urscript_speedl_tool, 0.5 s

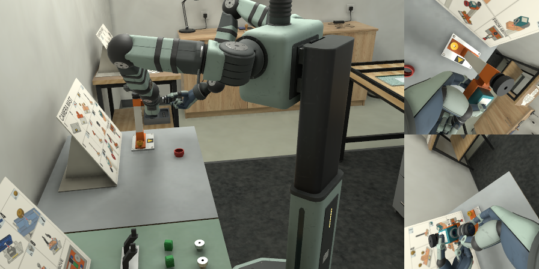R -146 529 1483, -99 -3 -14, -10 86 50, 13, tips 13 21 104, 12 56 105, 6 38 52, -9 36 47. L -216 529 1475, -4 -1 100, 3 -100 0, 33, tips 13 -14 104, 21 -59 105, 6 -60 105, -8 -37 47. Base. Camera 710, -1 42 91, 100 3 0

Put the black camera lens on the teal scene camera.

speedl(in_tool([0.004, 0.001, 0.023, 0.00, 0.04, 0.01]), a=5) # right
rq_move(255) # right
set_thumb([0.000, 0.000, 0.000]) # right
set_index([0.000, 0.000, 0.000]) # right
set_middle([0.000, 0.000, 0.000]) # right
set_ring([0.000, 0.000, 0.000]) # right
speedl(in_tool([0.000, 0.000, 0.000, 0.00, 0.00, 0.00]), a=5) # left
rq_move(198) # left
set_thumb([0.000, 0.000, 0.000]) # left
set_index([0.000, 0.000, 0.000]) # left
set_middle([0.000, 0.000, 0.000]) # left
set_ring([0.000, 0.000, 0.000]) # left
set_base([0.000, 0.000, 0.000])
